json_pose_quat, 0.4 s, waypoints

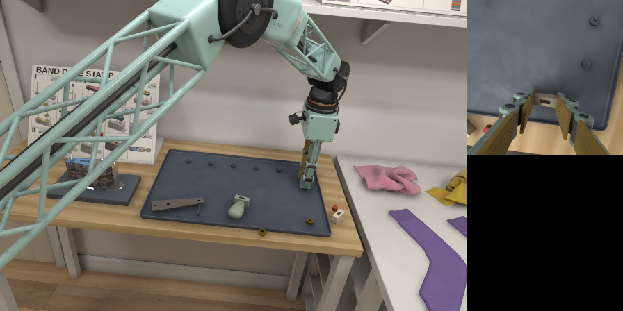R 815 -616 38, 0 0 -100, 100 0 0, 41. Base. Camera -104 -395 644, 86 1 -52, 6 -100 8
{"arm": {"position": [0.815, -0.616, 0.038], "rotation": [0.002, 0.707, 0.707, 0.001], "gripper": 0.041}, "base": [0.000, 0.000, 0.000]}

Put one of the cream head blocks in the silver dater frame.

{"arm": {"position": [0.814, -0.610, 0.047], "gripper": 0.032}, "base": [0.000, -0.001, 0.000]}
